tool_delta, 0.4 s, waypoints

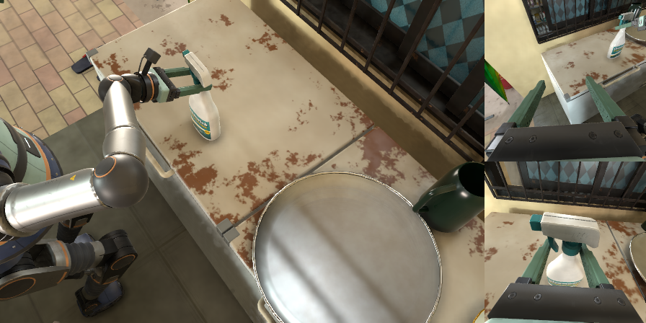R -103 776 660, 74 43 52, 58 0 -82, 53. L -627 690 892, 88 42 22, 23 4 -97, 80. Camera 981, 0 88 48, 100 0 0

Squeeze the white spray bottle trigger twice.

R500496499500500500520 L500500500
